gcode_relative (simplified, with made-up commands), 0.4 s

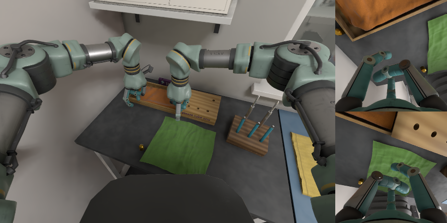R 538 -49 100, 1 0 -100, -56 -83 0, 35, tips 0 28 102, 7 4 146, -36 21 146. L 611 126 99, 1 0 -100, -22 -97 0, 36, tips 0 -29 103, 7 -4 147, -36 -20 147. Base. Head -1 47. Camera 107 0 565, 67 -1 -74, -1 -100 0

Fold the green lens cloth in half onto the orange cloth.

T1 G91 G1 X-61.9 Y-66.5 Z-6.7 A0.0 B-0.5 C-14.9 S35.4
T2 G91 G1 X-61.9 Y-66.4 Z-8.4 A-0.3 B-0.2 C12.7 S35.5
